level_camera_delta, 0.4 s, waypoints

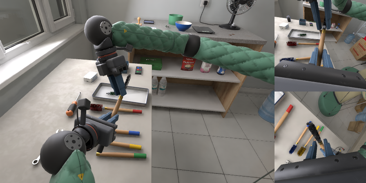R -46 322 434, 32 91 -28, 67 -42 -61, 24. L -68 378 363, 35 37 86, 92 0 -38, 16. Camera 577, 3 59 81, 100 -4 0

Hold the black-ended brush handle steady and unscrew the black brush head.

R497508508466562421500 L500500501500500500484
